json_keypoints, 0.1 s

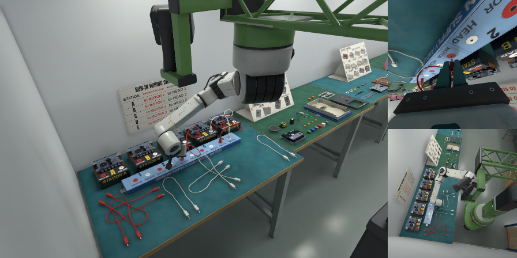R 765 43 72, 45 -41 -80, 68 73 0, 12. Base. Camera -74 448 812, 73 -43 -53, -54 -84 -5
{"arm": {"points": [711.1, 92.8, 167.1, 753.7, 31.8, 71.7, 775.5, 55.2, 71.8]}, "base": [0.0, 0.0, 0.000]}

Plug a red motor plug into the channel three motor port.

{"arm": {"points": [711.0, 91.9, 165.1, 757.4, 35.4, 69.4, 771.0, 50.1, 69.5]}, "base": [0.0, 0.1, 0.000]}
